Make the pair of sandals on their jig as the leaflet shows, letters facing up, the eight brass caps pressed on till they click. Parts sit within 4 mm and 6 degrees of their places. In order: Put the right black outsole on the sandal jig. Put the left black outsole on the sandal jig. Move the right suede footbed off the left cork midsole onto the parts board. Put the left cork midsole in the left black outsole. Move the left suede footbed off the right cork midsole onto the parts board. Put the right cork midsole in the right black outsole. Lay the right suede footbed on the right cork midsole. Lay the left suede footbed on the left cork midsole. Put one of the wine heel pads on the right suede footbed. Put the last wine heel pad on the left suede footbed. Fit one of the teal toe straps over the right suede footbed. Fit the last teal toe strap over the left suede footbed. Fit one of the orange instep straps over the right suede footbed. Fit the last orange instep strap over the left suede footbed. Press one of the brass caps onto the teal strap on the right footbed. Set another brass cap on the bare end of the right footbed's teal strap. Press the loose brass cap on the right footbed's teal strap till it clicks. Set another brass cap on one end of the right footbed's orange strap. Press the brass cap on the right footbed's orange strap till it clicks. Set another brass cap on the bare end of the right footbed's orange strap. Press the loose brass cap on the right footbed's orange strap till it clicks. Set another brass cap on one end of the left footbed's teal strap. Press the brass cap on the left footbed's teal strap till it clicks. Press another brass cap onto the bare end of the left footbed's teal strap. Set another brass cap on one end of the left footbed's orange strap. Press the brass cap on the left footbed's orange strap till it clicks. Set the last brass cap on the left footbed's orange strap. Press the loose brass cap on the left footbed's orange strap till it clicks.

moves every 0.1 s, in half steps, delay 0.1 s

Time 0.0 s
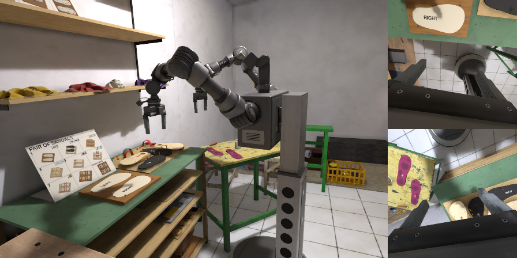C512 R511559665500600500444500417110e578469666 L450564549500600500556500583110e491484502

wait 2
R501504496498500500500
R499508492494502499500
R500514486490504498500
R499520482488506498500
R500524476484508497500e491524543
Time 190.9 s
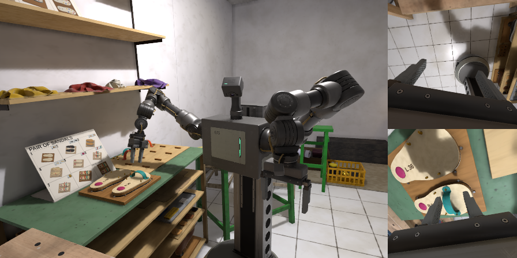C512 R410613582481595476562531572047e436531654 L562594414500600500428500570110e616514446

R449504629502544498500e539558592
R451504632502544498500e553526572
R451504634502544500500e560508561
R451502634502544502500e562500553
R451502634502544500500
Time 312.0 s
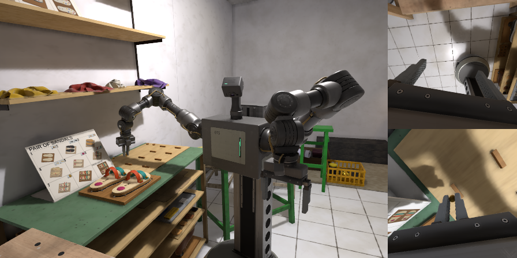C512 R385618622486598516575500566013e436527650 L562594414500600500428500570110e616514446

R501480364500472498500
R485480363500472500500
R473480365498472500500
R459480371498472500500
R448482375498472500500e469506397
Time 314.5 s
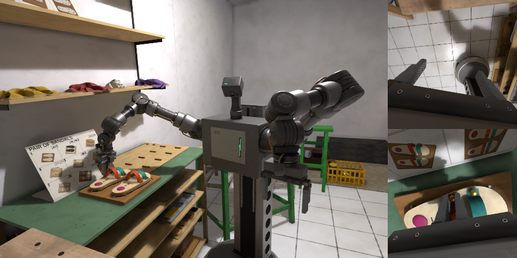C512 R370627569481598508543501590013e419534607 L562594414500600500428500570110e616514446

hold
R500504500
R500502500502500500513
hold
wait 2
R502498500498500498500
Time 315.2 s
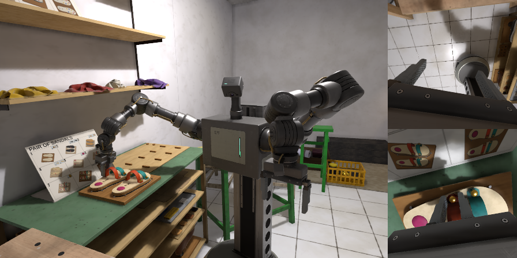C512 R370627569481598509543500590026e419534607 L562594414500600500428500570110e616514446

R500494500494500489500
R498490502489500480500
R496486501486500473500
R497488504488500474500
R498490502493500483500
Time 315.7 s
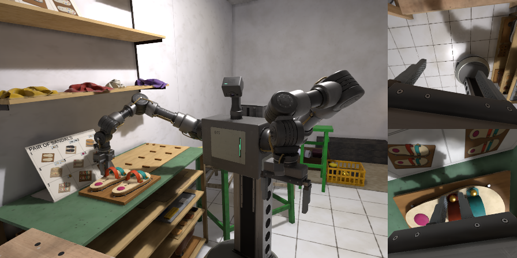C512 R370625569497600502543500590026e418535607 L562594414500600500428500570110e616514446

R500494500
hold
hold
R500498500500500500474
hold
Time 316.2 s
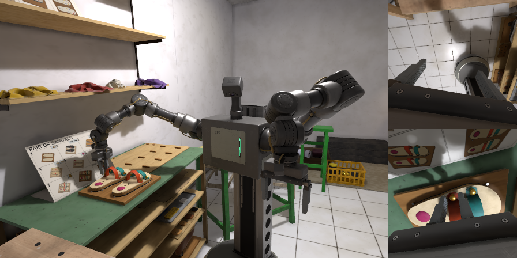C512 R370624569500600500543500590026e418535606 L562594414500600500428500570110e616514446

hold
hold
hold
hold
R500504500
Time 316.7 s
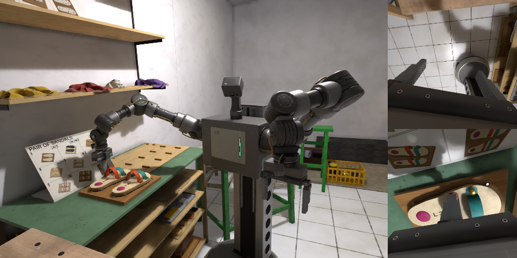C512 R370624569500600500543500590000e418535606 L562594414500600500428500570110e616514446

R500510500
R500512500
R500508500
hold
hold
R500512500
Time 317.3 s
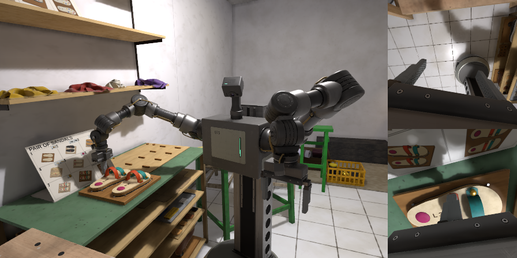C512 R370625569500600500543500590000e418536606 L562594414500600500428500570110e616514446

R500518500
R500526502
R500534502
hold
R500534500500500498500
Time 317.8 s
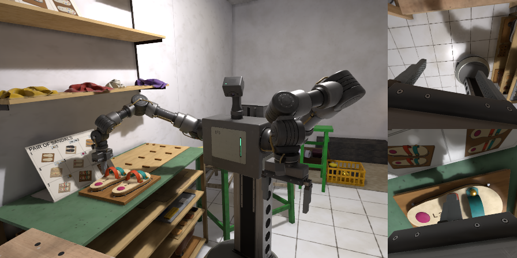C512 R370625569499600500543501590000e417536606 L563594414500600500428500570110e616514445

hold
hold
R500512502
R500488502
R502462502
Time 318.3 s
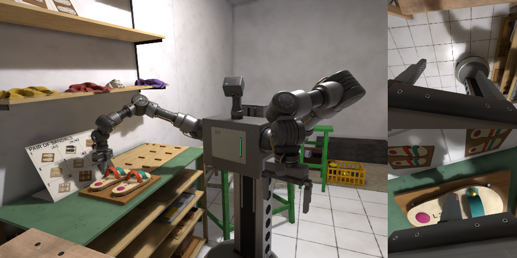C512 R369625569500600500543500590000e418536606 L562594414500600500428500570110e616514446

R505436505500496500528
R524428524502478500500
R540436550504454503500
R551470578506434501500e531464589
R558500599506420501500e530482609
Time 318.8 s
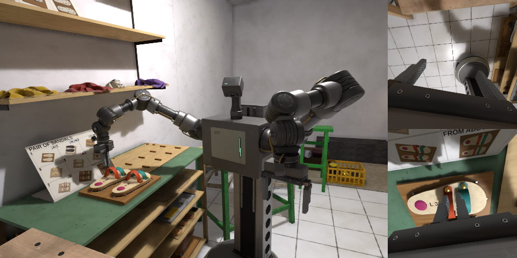C512 R375612575498600502524499597028e424525616 L562594414500600500428500570110e616514446

R554520613508416499500
R547522618508414499500
R534522620508414499500
R521522623510412500500
R501522624511414498500
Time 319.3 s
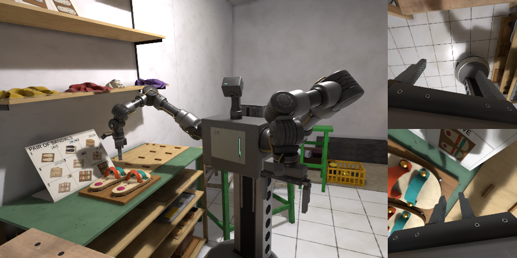C512 R386616603495600505454493589028e432526642 L562594414500600500428500570110e616514446

R483522625511414496500
R465522620513414496500
R449522617513414496500
R436520611513414496500
R425520605515414494500
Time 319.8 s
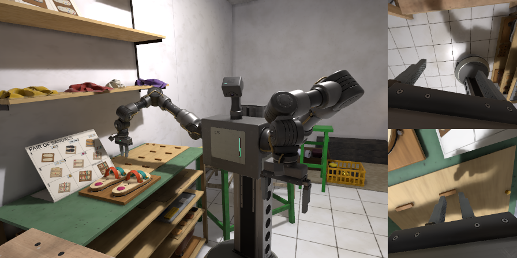C512 R379621633493599510407490534028e436529651 L562594414500600500428500570110e616514446

R416520597515414494500
R411520592515416494500
R412518586513420494500
R417516579513426494500e454536447
R433514561511440496500e460534452
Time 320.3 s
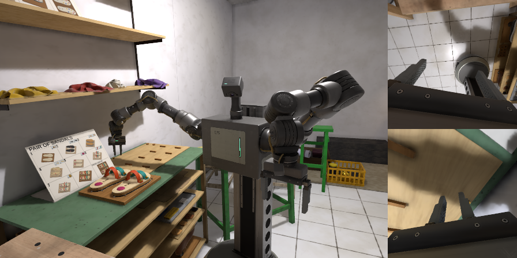C512 R359627656490598515407496465028e426536641 L562594414500600500428500570110e616514446

R450510544511456498500e469532466
R470506523506474499500e483522481
hold
hold
hold
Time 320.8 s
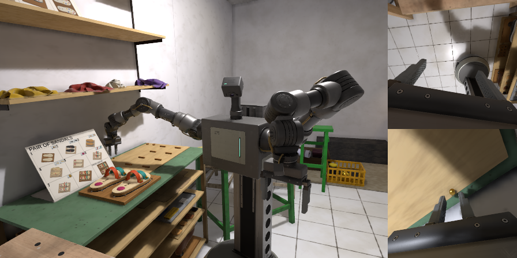C512 R350629664488598517419500441028e422540636 L562594414500600500428500570110e616514446

hold
R500500500
R497502504489496492500
R493502507471486479500
R494502511468482474500e476578512
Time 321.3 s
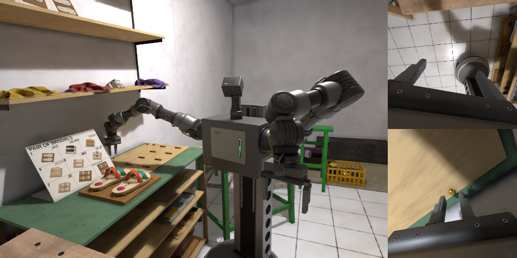C512 R350629664493599509421500438028e420545637 L562594414500600500428500570110e616514446

R498502510480488484500e488548510
hold
hold
hold
hold
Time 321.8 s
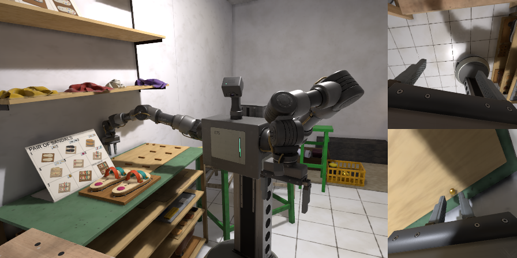C512 R350629665500600500425500434028e418551638 L562594414500600500428500570110e616514446

hold
hold
R500500500
R500498500
hold
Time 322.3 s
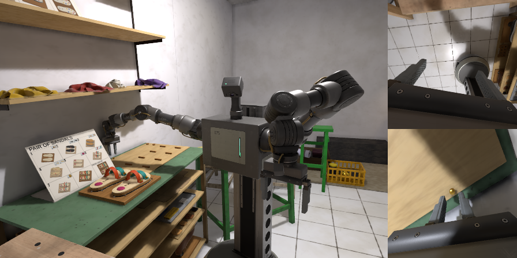C512 R349629665500600500425500434028e418551638 L562594414500600500428500570110e616514446

hold
hold
R500516500
R500532500
R500540500
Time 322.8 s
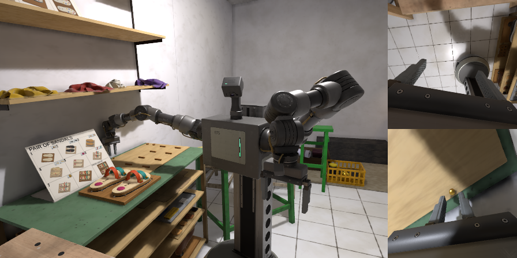C512 R349632665500600500425500434028e418553638 L562594414500600500428500570110e616514446

R500534500
R500520500
hold
R502500500
R502500500500500500472
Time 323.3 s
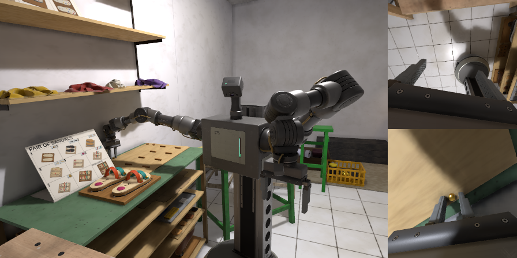C512 R349636665500600500425500434028e417555639 L562594414500600500428500570110e616514446

hold
hold
hold
hold
hold
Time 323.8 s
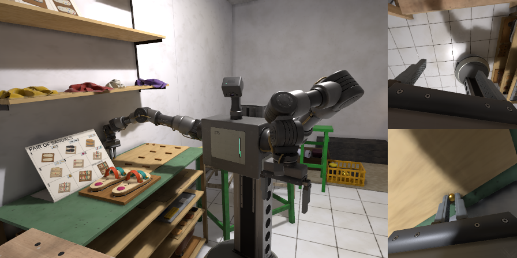C512 R349637665500600500425500434013e417555639 L562594414500600500428500570110e616514446

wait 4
R500496498
hold
hold
R502500500
hold
hold
R508476491500502500500
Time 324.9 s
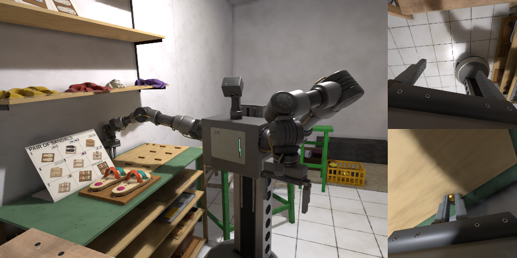C512 R350636665500600500425500434013e417555639 L562594414500600500428500570110e616514446

R518454479500510500500
R540446454500534500500
R564456434500558500500
R581466419500574498500
R586474411500580498500
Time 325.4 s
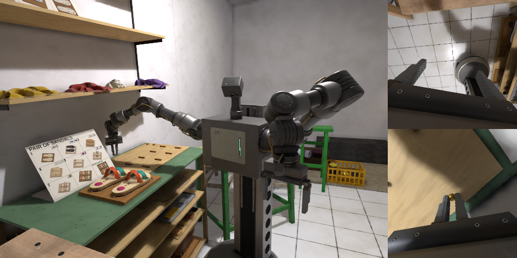C512 R363626651499600500405499469013e426534638 L562594414500600500428500570110e616514446

R585480409500580498500
R583482405498582498500
R578480400498584498500
R573480395498584500500
R565480392500582500500
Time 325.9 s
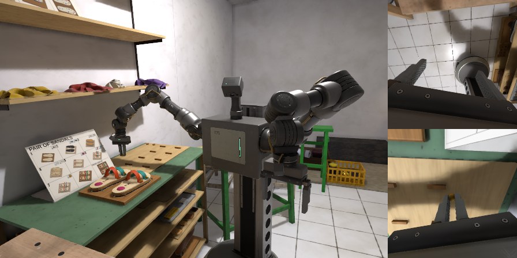C512 R380621630499600500405499531013e437521644 L562594414500600500428500570110e616514446

R560480389498582498500e510482492
R550480385498582498500
R543480380498582498500
R533482378500584500500
R525482377500584500500
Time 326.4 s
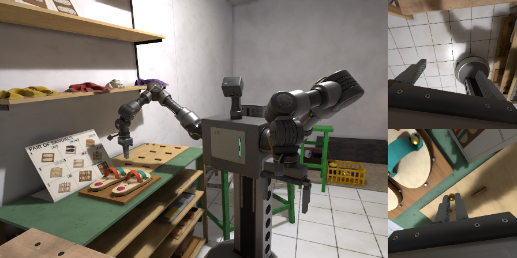C512 R392616602500600501447499585013e437518638 L562594414500600500428500570110e616514446

R516482375498582500500
R510480374498582500500
R499480374498582500500e469508420
R493484375498582500500e463522419
R489502388498576500500e460534424
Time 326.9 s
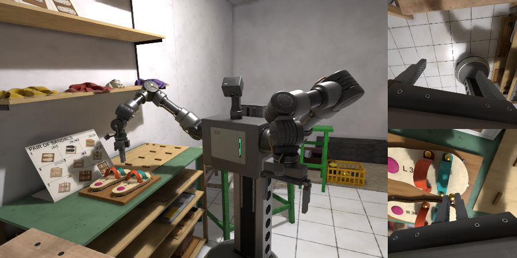C512 R394612568500600500521500598013e430518619 L562594414500600500428500570110e616514446

R487524409498564500500e461542432
R489542443498540500500e467542456
R494548475e475536479
R499534496
hold
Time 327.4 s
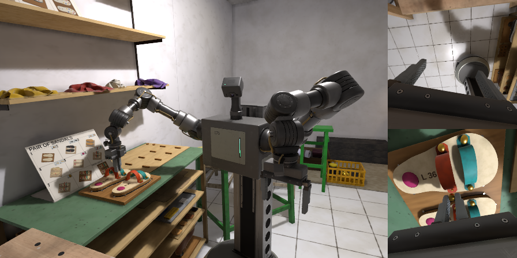C512 R392620558500600500543500590013e423527609 L562594414500600500428500570110e616514446

hold
hold
hold
R500508500
R500518500
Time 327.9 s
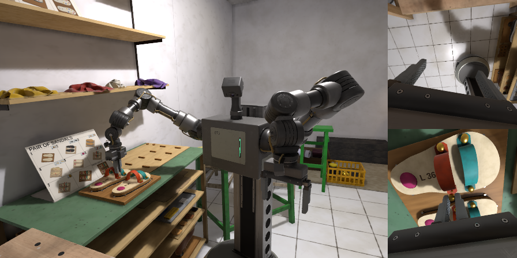C512 R393621558500600500543500590013e423527609 L562594414500600500428500570110e616514446

R500522500
R498522500
R500518500
R500518500
R500516500
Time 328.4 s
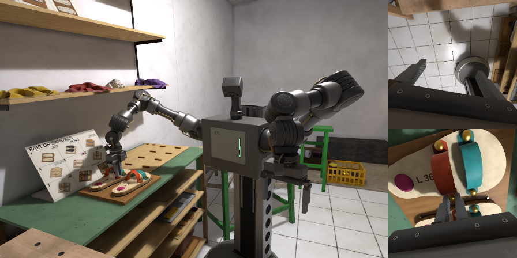C512 R392626558500600500543500590013e421530608 L562594414500600500428500570110e616514446

R500514500
R500510500
hold
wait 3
R500500500502500500513
hold
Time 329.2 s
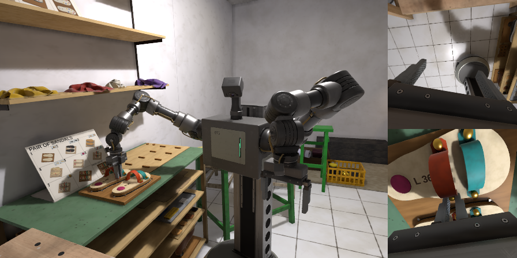C512 R393628558500600500543500590013e421531608 L562594414500600500428500570110e616514446

hold
hold
R500498500
R500486500
R500476498
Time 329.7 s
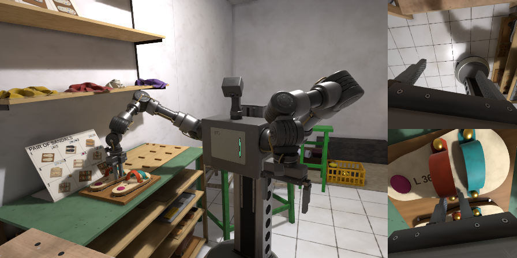C512 R392627558500600501543499590026e421530608 L562594414500600500428500570110e616514446

R502478498
R502488500
hold
hold
R500500500500500500474
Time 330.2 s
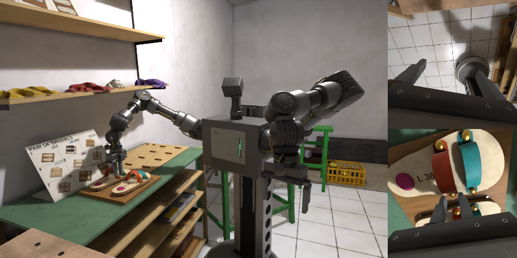C512 R393624558500600501543500590026e422529608 L562594414500600500428500570110e616514446

hold
R500498500
hold
hold
R500508500
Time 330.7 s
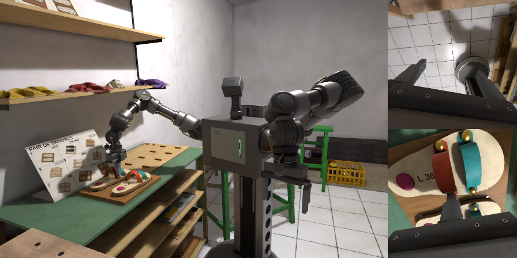C512 R393624558500600501543500590000e422528608 L562594414500600500428500570110e616514446

R500512500
R500512500
hold
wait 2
R500510500
R500518500
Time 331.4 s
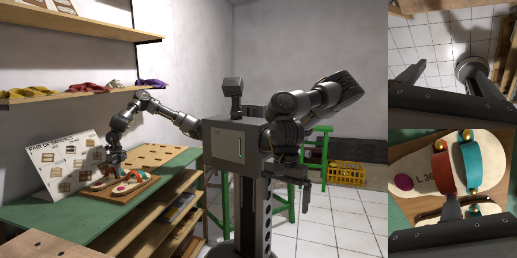C512 R393625558499600501543500590000e421529608 L562594414500600500428500570110e616514446

R500524500
R500532502
hold
hold
hold
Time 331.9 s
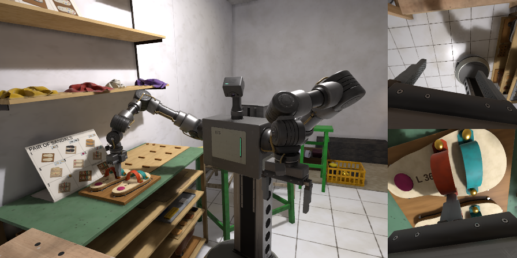C512 R393625558498600500543500590000e421529608 L563594414500600500428500570110e616514446

R498510500
R500490502
R503484507
R510482514
R524488537
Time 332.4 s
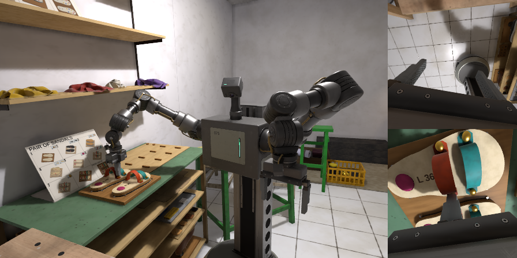C512 R393623559500600501543499590000e422528609 L562594414500600500428500570110e616514446

R531494554
R526506549
R515512529
R506516511
R502514502
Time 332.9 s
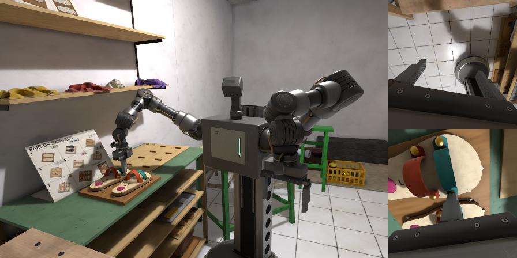C512 R398625568500600500543500590000e423528619 L562594414500600500428500570110e616514446

hold
R500504500
hold
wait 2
R500512500498500498500
R500518500
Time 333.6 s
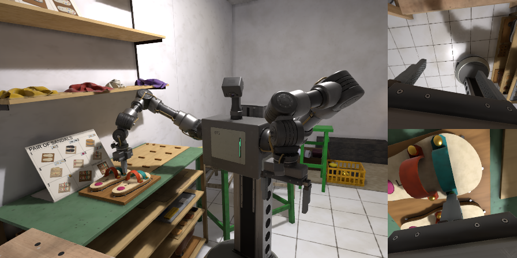C512 R398625568500600500543500590000e423529619 L562594414500600500428500570110e616514446

R500526500499500496500
R500532500
R500534500501500494500
hold
hold
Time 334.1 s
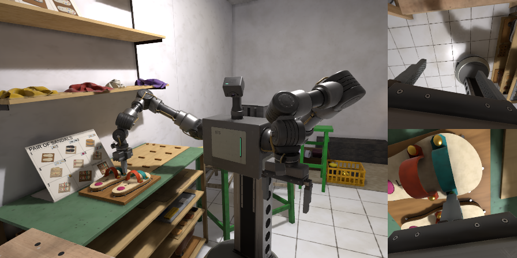C512 R398625568500600500543500590000e422529619 L563594414500600500428500570110e616514446

R500538502
R500544500
R500548500499500494500
R500552500
hold
R490508498500500498510
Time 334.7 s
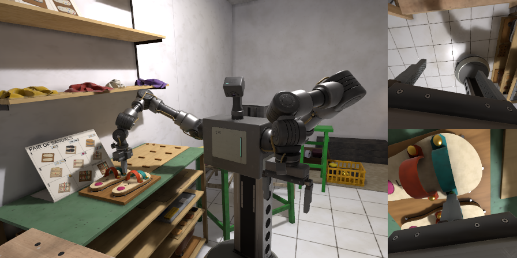C512 R398625568500600500543500590000e422529619 L563594414499600500428500570110e616514446

R490508498500500498505
hold
hold
hold
R503508505 L496502499
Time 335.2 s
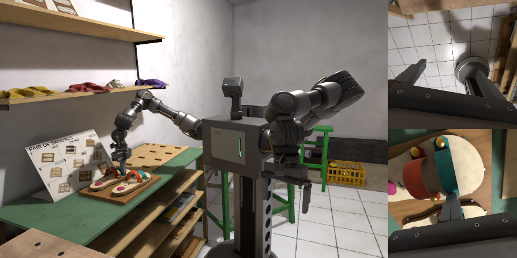C512 R397625567500600500543500590000e423529618 L562594414500600500428500570110e616514446

R507508505 L496502499
R509512506500500500500
R509516506
hold
hold
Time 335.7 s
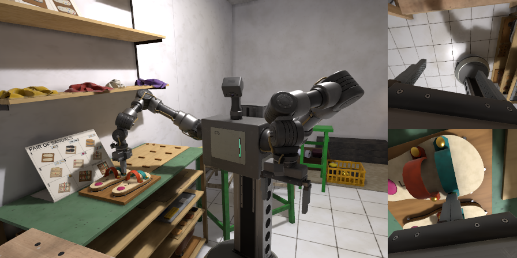C512 R397625567498600499543502590000e423529620 L562594414500600500428500570110e616514446

L500500500
R507516505
hold
R507514505501500496520
R505508507
R505504507
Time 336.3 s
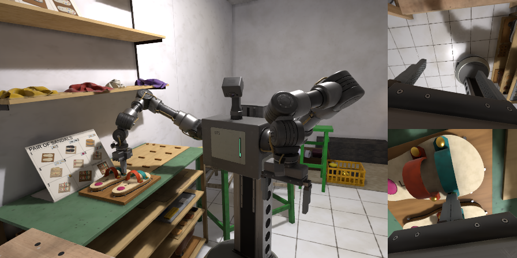C512 R397625567498600499543502590006e423529620 L562594414500600500428500570110e616514446

hold
hold
hold
hold
hold
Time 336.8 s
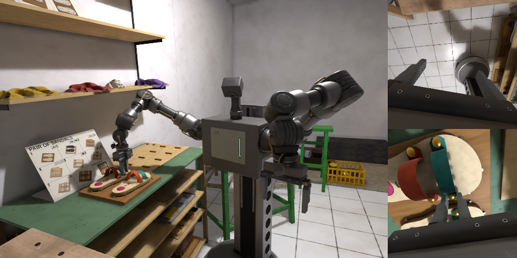C512 R398626569500600499543501590020e423529620 L562594414500600500428500570110e616514446

R500504498
R500510498502498498500
R500514498
R500512498
R500508500
